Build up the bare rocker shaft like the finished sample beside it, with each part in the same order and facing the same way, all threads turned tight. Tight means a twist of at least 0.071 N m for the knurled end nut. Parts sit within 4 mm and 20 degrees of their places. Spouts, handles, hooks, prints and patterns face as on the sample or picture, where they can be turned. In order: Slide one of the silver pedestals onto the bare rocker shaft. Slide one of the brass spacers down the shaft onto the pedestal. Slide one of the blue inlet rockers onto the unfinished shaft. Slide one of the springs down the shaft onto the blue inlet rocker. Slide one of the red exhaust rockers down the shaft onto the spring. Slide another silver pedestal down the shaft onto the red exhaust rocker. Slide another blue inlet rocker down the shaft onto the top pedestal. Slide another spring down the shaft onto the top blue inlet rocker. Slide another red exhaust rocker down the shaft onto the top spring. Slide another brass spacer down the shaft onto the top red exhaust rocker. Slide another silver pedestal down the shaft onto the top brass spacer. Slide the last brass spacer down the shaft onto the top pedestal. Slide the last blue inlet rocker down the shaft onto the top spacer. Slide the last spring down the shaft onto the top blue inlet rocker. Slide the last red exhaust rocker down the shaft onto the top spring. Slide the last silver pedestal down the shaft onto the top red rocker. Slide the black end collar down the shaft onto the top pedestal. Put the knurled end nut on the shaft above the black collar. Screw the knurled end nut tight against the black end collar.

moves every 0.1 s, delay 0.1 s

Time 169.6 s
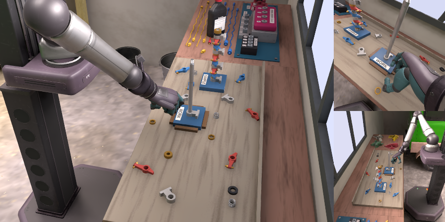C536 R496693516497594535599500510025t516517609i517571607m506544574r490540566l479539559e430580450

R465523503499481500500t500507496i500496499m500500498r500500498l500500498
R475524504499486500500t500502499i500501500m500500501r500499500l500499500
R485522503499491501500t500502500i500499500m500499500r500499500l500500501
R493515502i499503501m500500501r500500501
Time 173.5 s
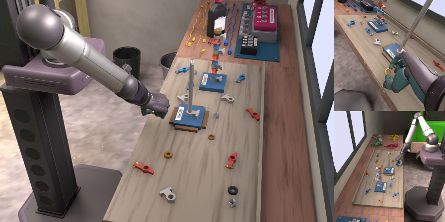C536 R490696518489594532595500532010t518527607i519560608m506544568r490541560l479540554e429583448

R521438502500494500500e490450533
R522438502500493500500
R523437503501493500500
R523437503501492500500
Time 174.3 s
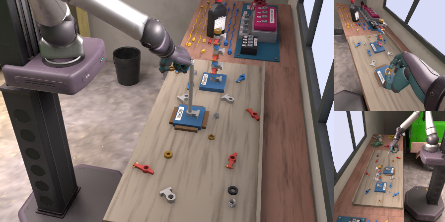C536 R506653520483594529587500549010t518527607i519560608m506544568r490542560l479540555e423554469

R537482511500490500500
R529497509500493500500
R518506506500496500500
R508506503
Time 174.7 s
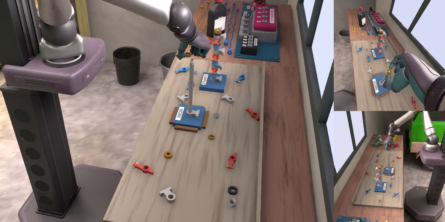C536 R519644524479594527580500560010t518527607i519560608m506544568r490542560l478540555e434555470

hold
hold
R499500500
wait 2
R500500500
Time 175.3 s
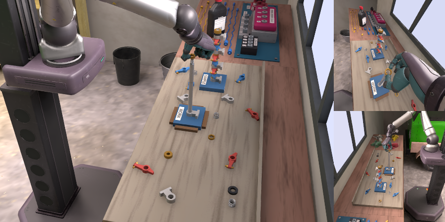C536 R522646524479594527580500561010t518527607i519560608m506544568r490542560l478540555e437557470

R500501499
R500504499
R499507499
R499511500
R499513500
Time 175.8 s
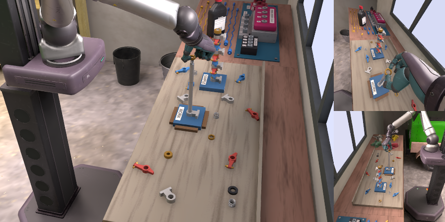C536 R522647524479594527580500561010t518527607i519560608m506544568r490542560l478540555e438558469

R499516500
R499519500
R499525501
R498532500500499500500
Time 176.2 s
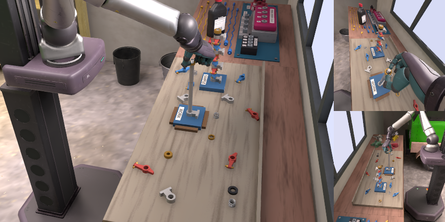C536 R522653524479594527580500561010t518527606i519561608m506544568r490542560l478540555e440560467

R498541500
R498548500
R499553500
R499555500
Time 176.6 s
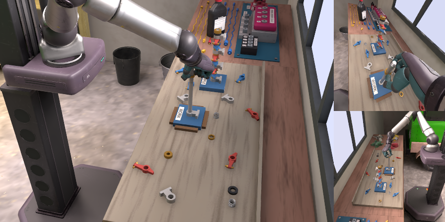C536 R522666524479594527579500561010t518528606i518561608m506544568r490542560l478540555e446568463

R499556500
R498554500l500500499
R498549500
R499542499
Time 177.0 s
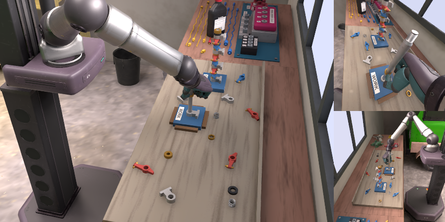C536 R522686524479594527579500561010t518528606i518561608m506544568r490542560l478540555e454581459

R499532500
R499523500
R499513499
R499507499
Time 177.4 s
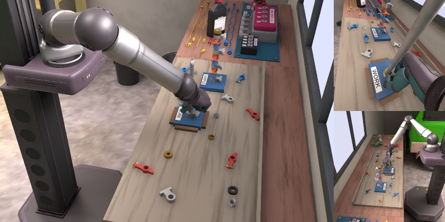C536 R522700524479594527579500561010t518528606i518561609m506544568r490542560l478540554e459592456

R499503500
hold
hold
hold
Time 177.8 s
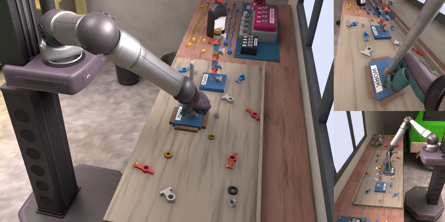C536 R522701524479594527579500561010t518528606i518561609m506544568r490542560l478540554e459593456

Ri500497499
Ri500499500
Rt500498500i500502500
Rt500495501i500504500
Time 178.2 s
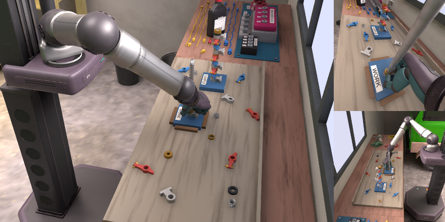C536 R522701524479594527579500561010t518528606i518562609m506544568r490542560l478540554e459593456

R499500500t499492501i499510499m500500501r500500501l500500501
Rt499497500m500500504r500500502l500500502
Ri499505499m500500505l500500503
Rm500500504r500500502
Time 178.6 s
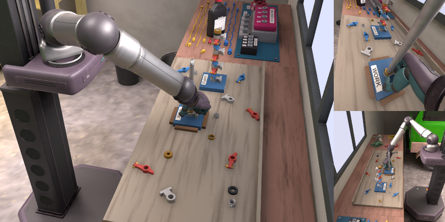C536 R522701524479594527579500561021t517522607i517571608m506544570r490542561l478540556e459593456

Rt500501500m500500503r500500502
Rl500500502
R499497500r500500502
R499493500l501500501
R500488500
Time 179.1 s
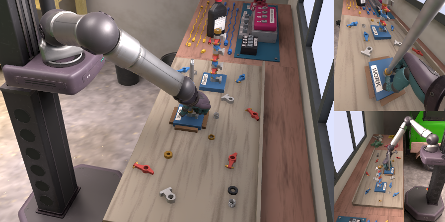C536 R522701524479594527579500561020t517523607i517571608m506544574r490542564l478540559e459593456

R501482498r500499501l501499501
R502479496
R504478494
R504481494r500499501
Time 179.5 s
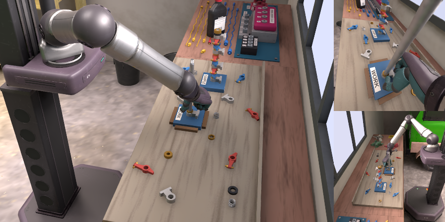C536 R522695523479594527579500561019t517523607i517571608m506544574r490541565l479539560e457589457

R503488496
hold
hold
R499499500
hold
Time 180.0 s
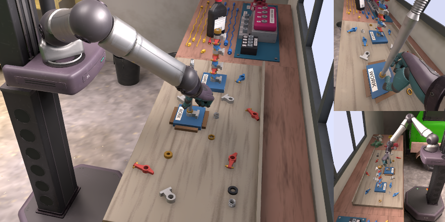C536 R524691522479594527579500561019t517523607i517571608m506544574r490540566l479539560e456586457

Ri500500501
Rt501496507i499505509
Rt502485515i498518516
Rt501473516i498529514
Rt498471509i500523507
Rt498480502
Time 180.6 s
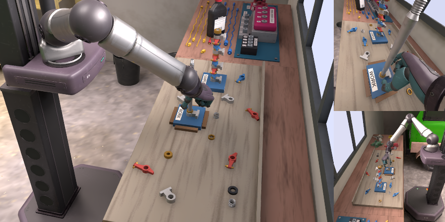C536 R524691522479594527579500561044t519508621i515591624m506544574r490540566l479539560e456585457

Rt498491499i501505499
Rt499497499
Ri500503499
R499497500t499510501i499490501
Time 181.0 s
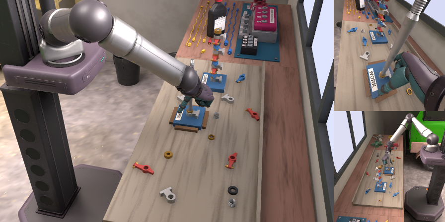C536 R523691522479594527579500561071t516488623i516604624m506544574r490540566l479539560e456585457

R499490500500501500500t499516501
R499479499500502500500t500515501i500486501
R500466499500503500500t500512500i500488500
R500455498500505500500t500513500i500488500
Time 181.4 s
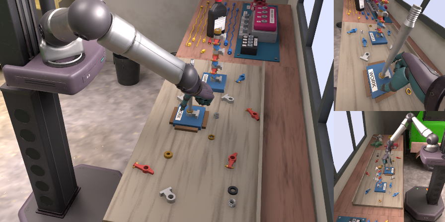C536 R523688522479594527580500560051t515502624i515593625m506544574r490540566l479539560e455583458

R500445498501507500500t500513500i500489500
R498438501501510500500t500511500i500489500
R497434504501513500500t500501500i500497500r500500499
R494436511500515500500t500499500i500497500r499500500
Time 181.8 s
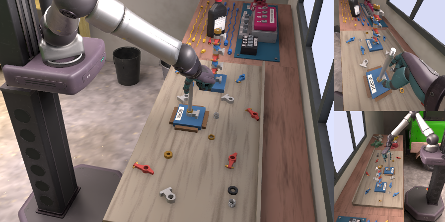C536 R524670521482594529584500554029t515517625i515578626m506544574r490540566l479539560e446570462

R491443520500516500500t500502500i500497500
R488455532501517500500
R485469544501517501500i500496499
R483483554501518501500t500502500i500499500
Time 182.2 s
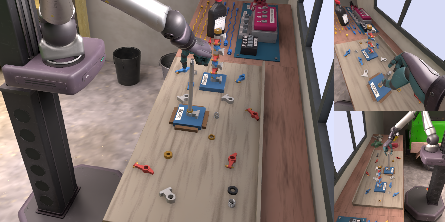C536 R522649527488594532593500536025t515519625i515574626m506544574r490540566l479539560e434552475

R482497561501517500500
R483508560501516500500
R486514552501514500500
R490516544500512500500
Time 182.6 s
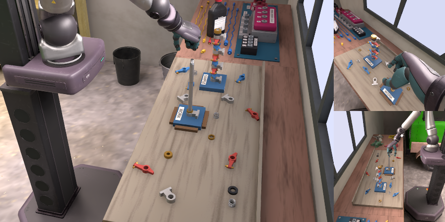C536 R516647547494593535599500516023t515520625i515573626m506544574r490540566l479539560e432541494

R493516539500510500500
R495517537500509499500
R496518536500509499500e522501536
R496520535500510499500e527506530
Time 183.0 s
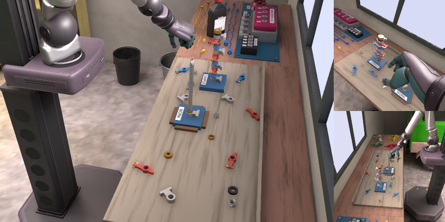C536 R514653562499593536600500502023t515520625i515573626m506544574r490540566l479539560e439537511

R497526540500513500500e538512529
R498532547501516500500e550519534
R500537552500519500500e556526544
R501539554500521500500e554533552
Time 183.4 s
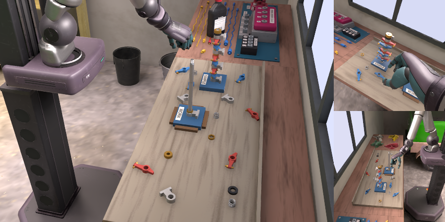C536 R513661577505593536599500487023t515520625i515573626m506544574r490540566l479539560e451541522

R502538554500522500500e549538556
R503538552501523500500
R504539549501523500500
R504541546500523499500
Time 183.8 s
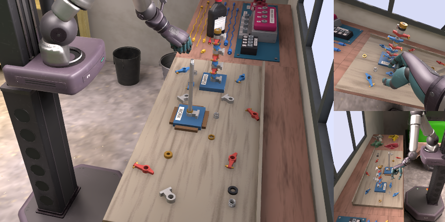C536 R515675596514593534592500462023t515520625i515573626m506544574r490540566l479539560e469554541

R503542538500519499500
R502542528500515499500
R501536517500509500500
R500528509500505500500
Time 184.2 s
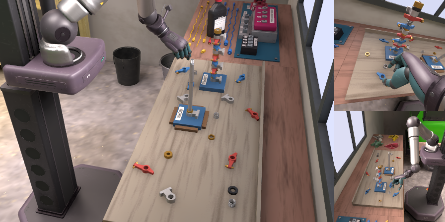C536 R517690610522593530580500440023t515520625i515573626m506544574r490540566l479539560e479571559

R499516503
R499507500
hold
hold
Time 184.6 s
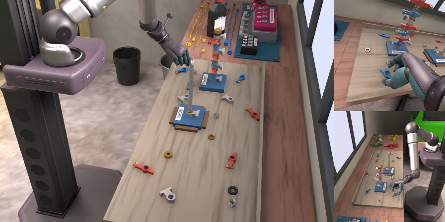C536 R517698612523593528577500437023t515520625i515573626m506544574r490540566l479539560e481578564

R503504496501499500500
R506510493501498500500
R505515493
R502516496500498499500t500505500i500494500
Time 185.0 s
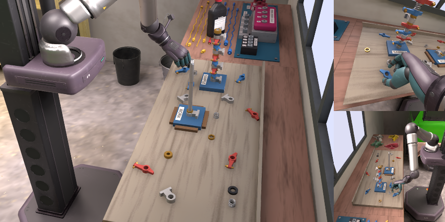C536 R518700611523593530578500438023t515520625i515573626m506544574r490540566l479539560e482579563

R500512499
R499508500t500505500i500494500
R499504500500500500500t500502499i500497499
Rt500508498i501492498m500500499r500501499l500500499
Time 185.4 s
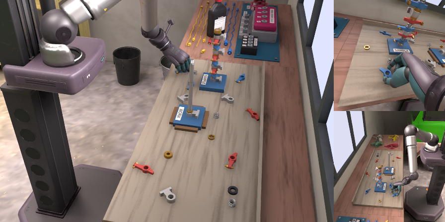C536 R519705611523593530579500439015t515525625i515567626m506544574r490540566l479539560e483583565

Rt500503499i500496499m499500500r501500500
Rt500508498i501492498m500500498r500501498l500500498
Rt501514497i502486496m500500497r500500497l501500497
Rt501515496i502485495
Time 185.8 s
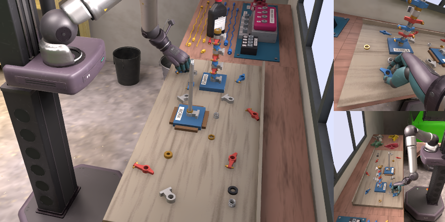C536 R519705611523593530579500439011t515528624i516564625m506544573r490540565l478539558e484583565

Rt502515496m500500497r500500497l501501497
Rt502515496i502485496m500500497r500500497
Rm500500497l500501498
Rm500500497r500501497l500500498
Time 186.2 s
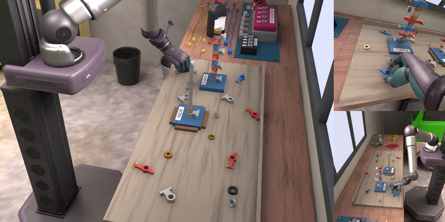C536 R519705611523593530579500439010t515529624i515563625m506544568r490540561l479540554e484583565

R499499499
R499498499m500500497r500501497l500501498
R499492498500501500500
R499484497500502500500m500500497r500501498
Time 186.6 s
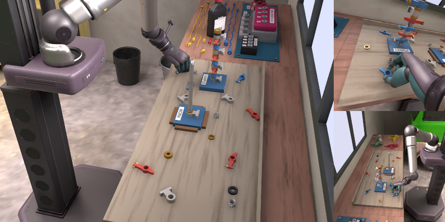C536 R519705611523593530579500439010t515529624i515563625m507544565r490541558l478541552e484583565

R499472494500507500500
R499464491500512500500
R499460487500517500500
R499461485500520500500
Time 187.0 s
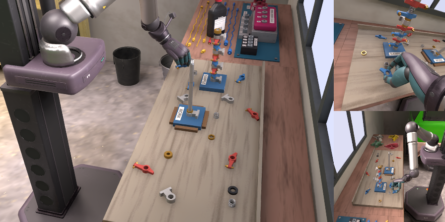C536 R519695608526593527573500431010t515529624i515563625m507544563r490542557l478541552e482577562

R499464483500522500500
R499466483500523500500
R499469482500523500500
R499470482500523500500
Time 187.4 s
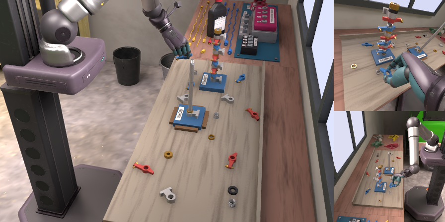C536 R519683602532593520552500414010t515529624i515563625m507544563r490542557l478541552e478570558

R499471482500523500500
R499472481500523500500
R499472481500523500500
R499471480500523500500
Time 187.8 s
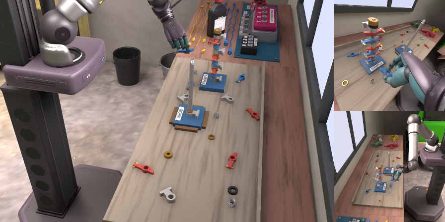C536 R520673596537593510526500403010t515529624i515563625m507544563r490542557l478541552e476566555

R499469479500523500500
R499467477500522500500
R499465476500522500500
R500463474500523500500
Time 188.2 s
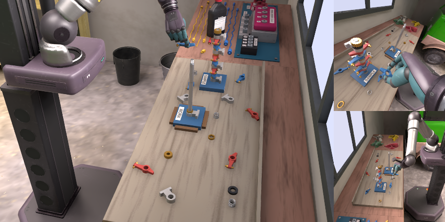C536 R520662588538592500498500400010t515529624i515563625m507544563r490542557l478541552e474562552

R500462474500523501500
R501462473500523501500
R501464472500523500500
R501467471500523500500
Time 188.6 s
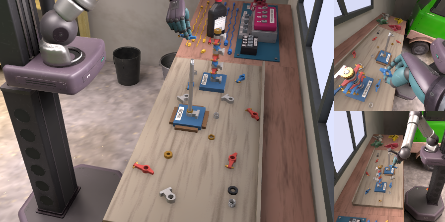C536 R520649578536593489470500404010t515529624i515563625m507544563r490542557l478541552e471557546

R501470469500523500500
R502474468500523500500
R501479466500523500500
R501484465500523500500
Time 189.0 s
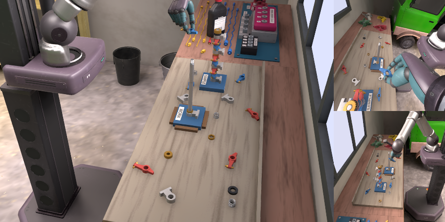C536 R521639567531593480445501417010t515529624i515563625m507544563r490542557l478541552e469554541

R500488462500523500500
R500492461500523500500
R499497458499523500500
R499501457499523500500
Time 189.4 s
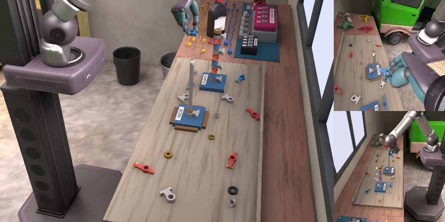C536 R521635554524593472423501436010t515529624i515563625m507544563r490542557l478541552e469553535

R499504456500522500500
R499506455500522500500
R499508455500522500500
R499510456500521500500
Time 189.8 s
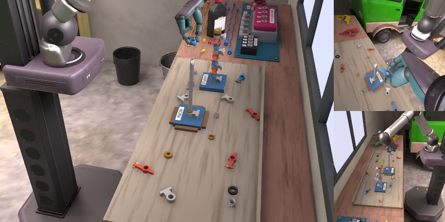C536 R521637538516593466409500459010t515529624i515563625m507544563r490542557l478541552e470553529

R499510463500517500500
R498510472500513500500
R498506484500508500500
hold
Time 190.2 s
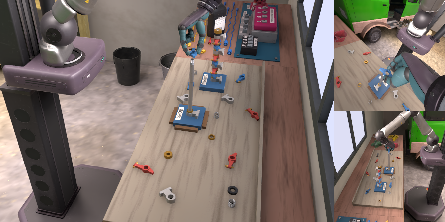C536 R521641526508593463402500478010t515529624i515563625m507544563r490542557l478541552e472554523

hold
hold
R499503499
R499508499
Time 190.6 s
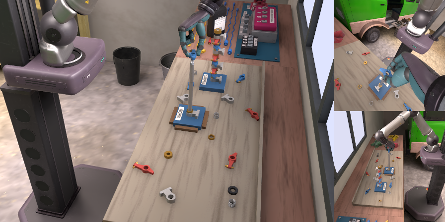C536 R521641525507593463402500480010t515529624i515563625m507544563r490542557l478541552e472555522

R498512499
R498514500
R498516500
R499518499
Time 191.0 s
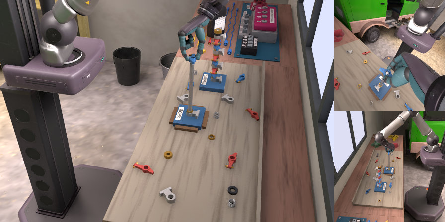C536 R521646525507593463402500480010t515529624i515563625m507544563r490542557l478541552e473556522

R499522499
R499527499501501500500
R499536500
R499544500
